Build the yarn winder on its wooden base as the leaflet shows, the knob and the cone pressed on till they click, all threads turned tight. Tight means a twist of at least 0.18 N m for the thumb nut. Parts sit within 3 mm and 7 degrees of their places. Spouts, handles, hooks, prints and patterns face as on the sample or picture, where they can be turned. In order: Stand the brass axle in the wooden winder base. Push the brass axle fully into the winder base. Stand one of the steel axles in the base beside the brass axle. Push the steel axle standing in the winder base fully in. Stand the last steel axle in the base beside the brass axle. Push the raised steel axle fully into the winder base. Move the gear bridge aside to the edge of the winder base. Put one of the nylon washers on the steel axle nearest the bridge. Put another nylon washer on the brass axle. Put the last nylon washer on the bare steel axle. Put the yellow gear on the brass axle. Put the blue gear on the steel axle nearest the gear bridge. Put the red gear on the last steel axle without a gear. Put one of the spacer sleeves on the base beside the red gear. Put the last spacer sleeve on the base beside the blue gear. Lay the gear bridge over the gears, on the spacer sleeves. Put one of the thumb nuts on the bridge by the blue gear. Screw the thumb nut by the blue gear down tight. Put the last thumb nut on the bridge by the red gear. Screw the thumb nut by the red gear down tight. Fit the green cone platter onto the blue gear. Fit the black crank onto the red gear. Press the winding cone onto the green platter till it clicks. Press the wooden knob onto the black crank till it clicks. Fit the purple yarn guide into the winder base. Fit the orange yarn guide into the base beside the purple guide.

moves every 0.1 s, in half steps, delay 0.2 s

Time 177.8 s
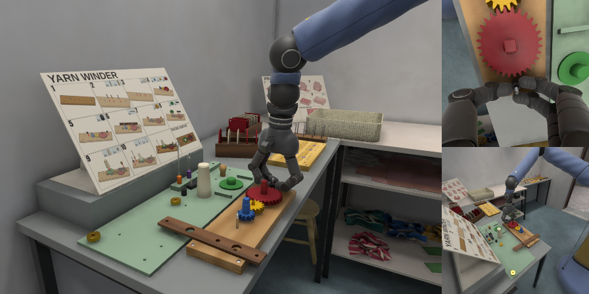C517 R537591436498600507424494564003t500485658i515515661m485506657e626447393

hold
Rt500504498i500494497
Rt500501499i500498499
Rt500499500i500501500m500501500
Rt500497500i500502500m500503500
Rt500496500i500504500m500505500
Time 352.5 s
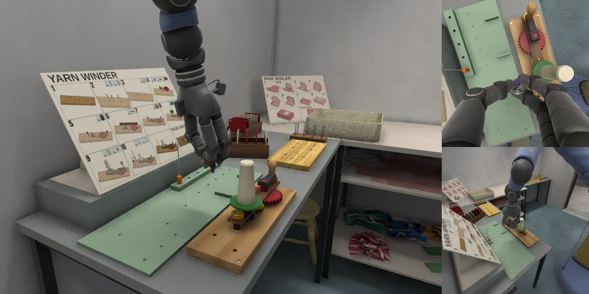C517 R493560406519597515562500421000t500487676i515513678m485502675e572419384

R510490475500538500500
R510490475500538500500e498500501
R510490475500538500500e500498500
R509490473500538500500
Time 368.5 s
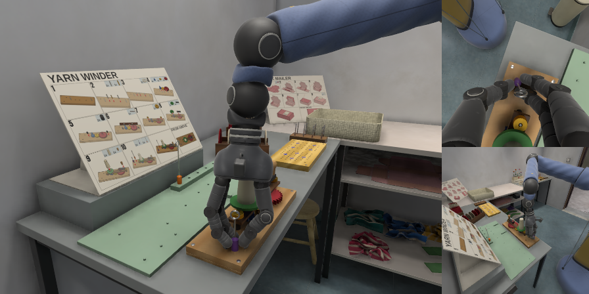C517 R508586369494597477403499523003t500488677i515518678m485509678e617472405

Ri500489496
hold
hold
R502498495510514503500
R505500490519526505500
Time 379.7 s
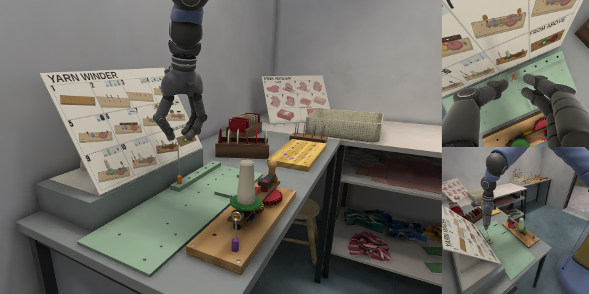C517 R470554442488597521583498555026t500475677i515524678m485523678e576422387

R495550493502500499500e483534522
R498560494
R500568496503500501500
R500566496
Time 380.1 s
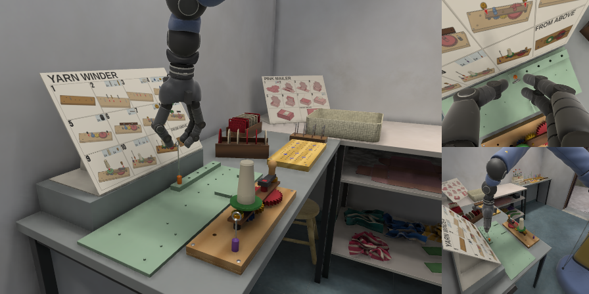C517 R469560441488597521583498555026t500475677i515524678m485523678e573425389

R503564497
R501558497
R501544497
R501530497
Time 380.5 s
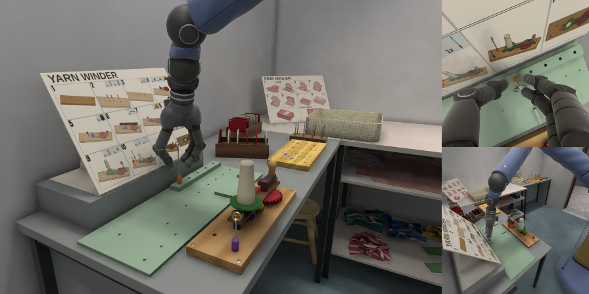C517 R469575441488597522583497555026t500475677i515524678m485523678e570432393

R500514496
hold
hold
hold
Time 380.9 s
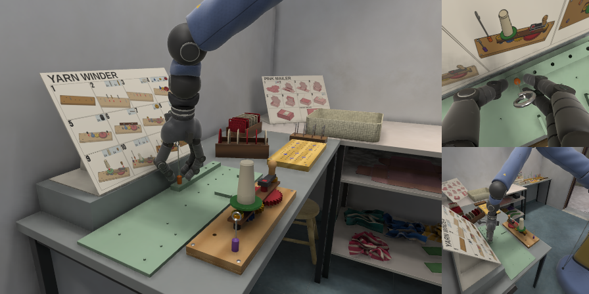C517 R469583440488597522583497555026t500475677i515524678m485523678e567436395

R502496499
hold
R502496499
hold
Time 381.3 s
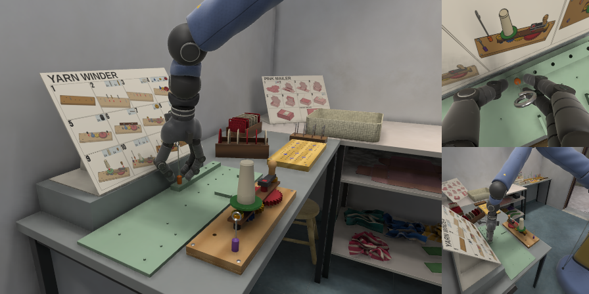C517 R469583441488597522583498555026t500475677i515524678m485523678e567436395

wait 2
R501500497
R501506497
R501510497
R501510497
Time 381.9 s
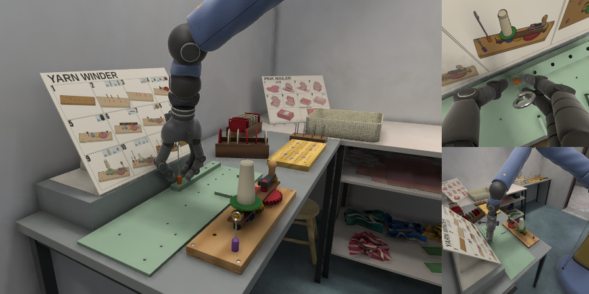C517 R469583441488597522583498555026t500475677i515524678m485523678e567436395

R501506497
hold
hold
Rt500504500i500496500m500497500
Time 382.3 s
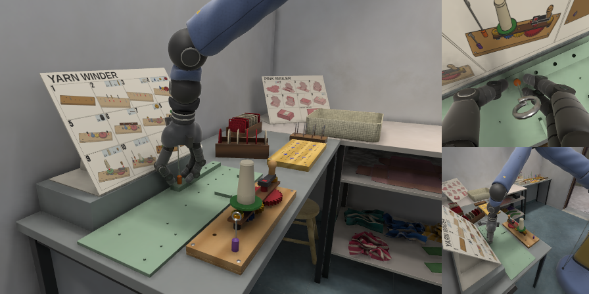C517 R469586441488597522583498555026t500475677i515524678m485523678e567437396

Rt500505500i500495500m500496500
Rt500505500i500495500
Rt500505500i500495500m500496500
Rt500505500i500495500m500496500
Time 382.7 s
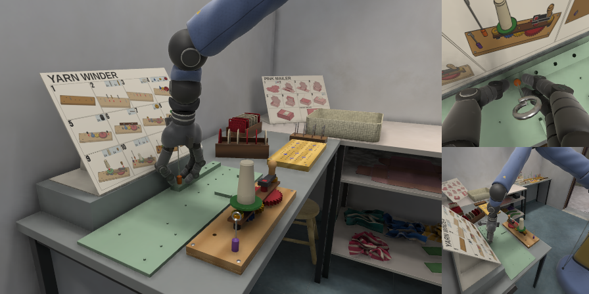C517 R469586441488597522583498555019t500478677i515521678m485520678e567437396

Rt500505500i500495500m500496500
Rt500505500i500495500m500496500
Rt500505500i500495500m500496500
Rt500499500i500500499m500496501
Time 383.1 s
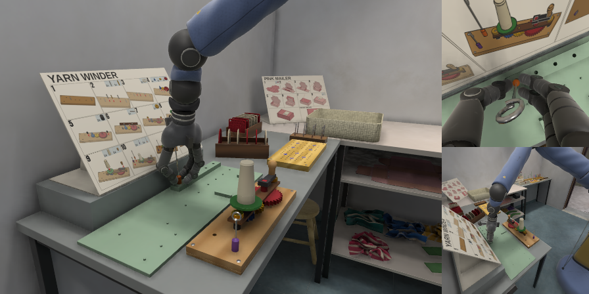C517 R469586441488597522583498555009t500484677i515515678m485516678e567437396

Ri500500499m500496500
Rm500495500
Rm500495500
Rt500504499i500498500m500499500
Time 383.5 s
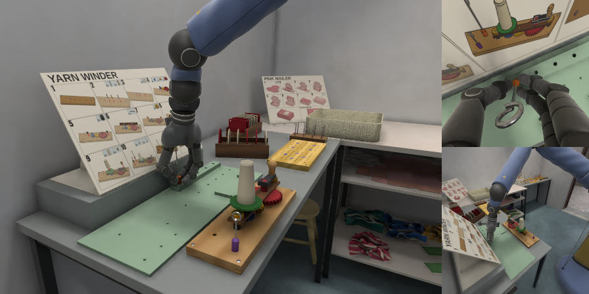C517 R469586441488597522583498555007t500484677i515515678m485512678e567437396

Rt500507497i500495498m500498498
Rt500506498i500496499
Ri500495498
hold
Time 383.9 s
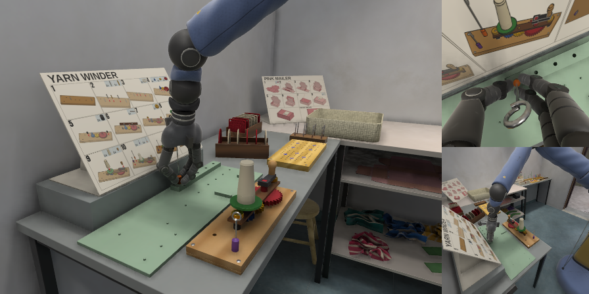C517 R469586441488597522583498555002t500486676i515515678m485508677e567437396

hold
Ri500494498
Rt500504499m500499500
hold
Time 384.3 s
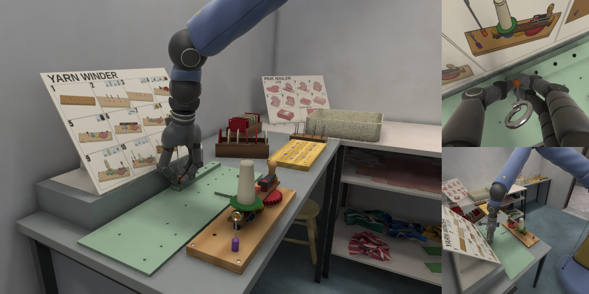C517 R469586441488597522583498555001t500487676i515515678m485507676e567437396

R500496496
hold
Rt500505498i500493498m500499500
hold
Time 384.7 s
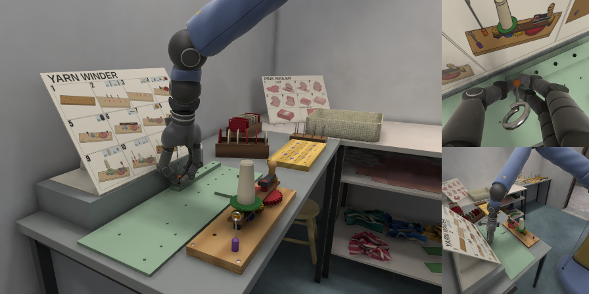C517 R469586440488597522583498555001t500487676i515515678m485506676e567437396

R501494497
R501484497t500506498i500492497m500499500
R503472497
R503460492500506500500
